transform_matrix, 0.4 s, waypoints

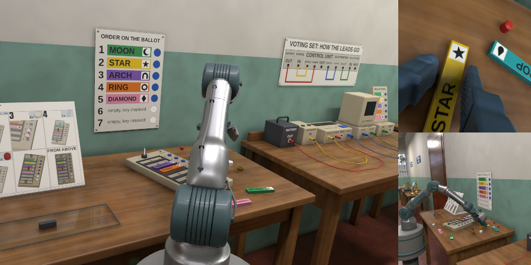R 740 -357 24, 62 -15 -77, 5 -97 23, 31. Base. Camera -568 316 551, 86 -42 -28, -41 -91 10
matrix: 0.780 0.052 0.623 0.740 0.185 -0.971 -0.150 -0.357 0.597 0.232 -0.768 0.024; gripper: 0.031
base: 0.000 0.000 0.000

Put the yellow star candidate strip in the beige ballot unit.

matrix: 0.780 0.052 0.623 0.739 0.184 -0.971 -0.150 -0.356 0.597 0.232 -0.768 0.025; gripper: 0.000
